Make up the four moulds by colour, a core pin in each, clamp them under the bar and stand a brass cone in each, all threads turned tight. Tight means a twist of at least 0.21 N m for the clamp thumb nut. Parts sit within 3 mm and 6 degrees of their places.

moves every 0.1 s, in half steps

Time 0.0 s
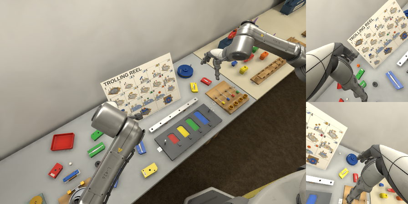C554 R570666418500600500465500594104t509490633i525612635m507613635r489613631e665634387 L462660340500600500535500406104t509510633i525388635m506387635r489387631e449649239

R503498499 L503498499
R503496499 L503494499
R503488499e497492501 L503488497e498492506
R504478499e497482501 L503478497e499482504
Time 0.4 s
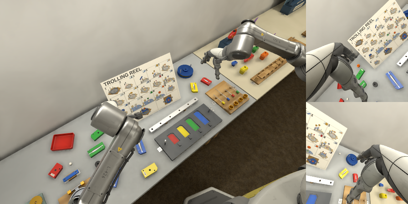C554 R570665418500600500465500594104t509490633i525612635m507613635r489613631e664634387 L462658340500600500535500406104t509510633i525388635m506387635r489387631e449648239

R505468497e497472501 L503466497e499472504
R505460497e497464501 L503458497e498464506
R503450499e496454501 L503450499e499456508
R503444499e496452501 L503444499e499456510
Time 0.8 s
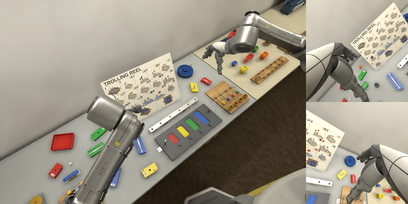C554 R570655418500600500465500594104t509490633i525612635m507613635r489613631e665625387 L462649340500600500535500406104t509510633i525388635m506387635r489387631e449639239

R503444499e496452501 L503442497e499456510
R503450499e496456501 L503450497e500458506
R503456499e496460501 L503456499e498460506
R503456499e497460501 L503456499e498460506
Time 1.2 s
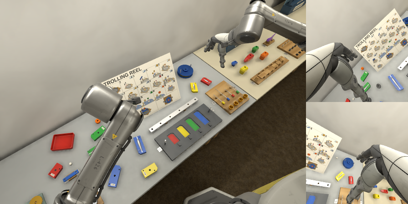C554 R570645418500600500465500594104t509490633i525612635m507613635r489613631e664615387 L462638340500600500535500406104t509510633i525388635m506387635r489387631e449629240

R503454499e497458501 L503454499e498460506
R503454497e497458501 L505454497e498460506
R503452497e497456501 L505450497e500458506
R504454499e497458501 L503454497e498458506
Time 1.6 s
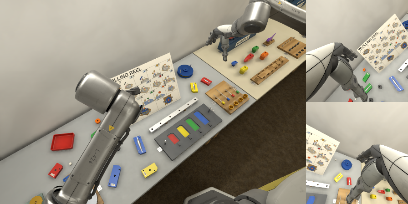C554 R570635418500600500465500594104t509490633i525612635m507613635r489613631e664605387 L462628340500600500535500406104t509510633i525388635m506387635r489387631e449619240

R504454499e497458501 L503454499e498460506
R503454499e497458501 L503454499e498460506
R503452499e496456501 L503452497e498458506
R503452497e497456501 L503452497e498458506
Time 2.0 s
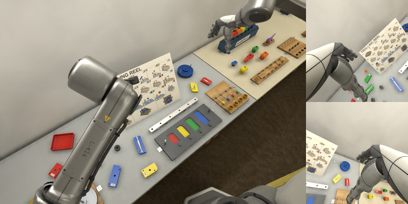C554 R570625419500600500465500594104t509490633i525612635m507613635r489613631e664595387 L462619340500600500535500406104t509510633i525388635m506387635r489387631e449610240

R503454497e497458501 L503452497e498458506
R505454497e497456501 L503452497e499458508
R504454499e497456501 L503452499e499458508
R503454499e497458501 L504454499e498460506
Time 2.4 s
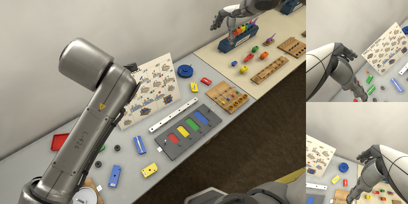C554 R570615418500600500465500594104t509490633i525612635m507613635r489613631e665585387 L462609340500600500535500406104t509510633i525388635m506387635r489387631e449600240

R503462499e497462501 L505462497e499462504
R503470499e497470501 L503470497e499470502
R504482499e497482501 L501480496e499482504
hold
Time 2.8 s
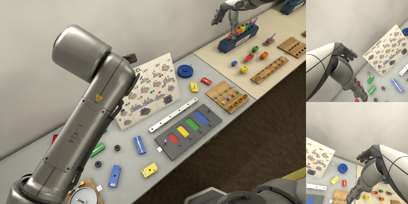C554 R570610418500600500465500594104t509490633i525612635m507613635r489613631e665578387 L462603340500600500535500406104t509510633i525388635m506387635r489387631e449592239

R504496499
hold
hold
hold
L505496497 B501500501
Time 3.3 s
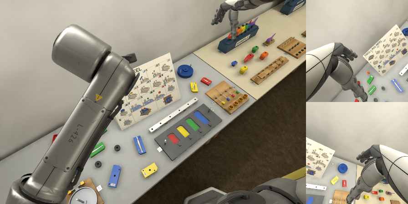C554 R570610419500600500465500594104t509490633i525612635m507613635r489613631e665578387 L462604340500600500535500406104t509510633i525388635m506387635r489387631e449592239

R503498497 B506498510
B516496526
B527493543
B534492555
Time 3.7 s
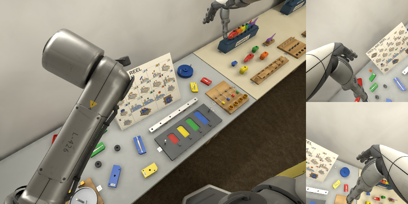C554 R558609421500600500458500591104t509490633i525612635m507613635r489613631e654578397 L456603335500600500542500409104t509510633i525388635m506387635r489387631e449592235

B538491562
B537491560
B532492553
B523494539
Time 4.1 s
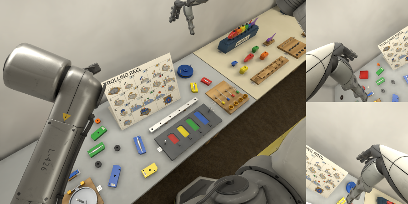C554 R525611428501600500443501582104t509490633i525612635m507613635r489613631e626578419 L440604326501600500557499418104t509510633i525388635m506387635r489387631e452592223

B513497521
hold
hold
hold
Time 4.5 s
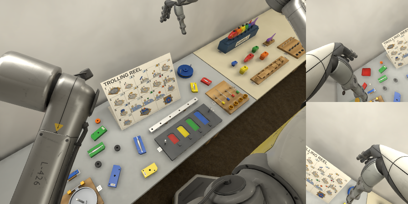C554 R520610426500600500440500580104t509490633i525612635m507613635r489613631e619578423 L438603321500600500560500420104t509510633i525388635m506387635r489387631e453592220

hold
hold
hold
hold
